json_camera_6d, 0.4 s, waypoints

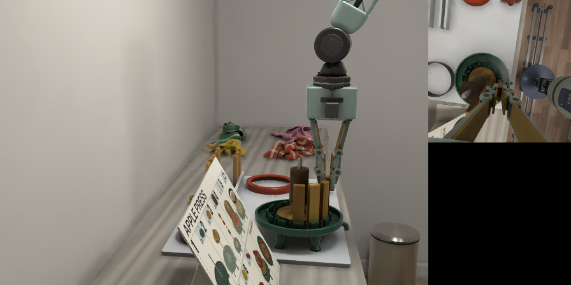R 290 94 1307, 1 97 22, 99 3 -16, 10. Base. Camera 558, -1 -97 -22
{"arm": {"position": [0.290, 0.094, 1.307], "rotation": [0.166, -0.220, 0.961, 0.986, 0.029, -0.164], "gripper": 0.010}, "base": [0.000, 0.000, 0.000]}

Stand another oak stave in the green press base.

{"arm": {"position": [0.289, 0.096, 1.307], "rotation": [0.166, -0.221, 0.961, 0.986, 0.031, -0.163], "gripper": 0.022}, "base": [0.000, 0.000, 0.000]}
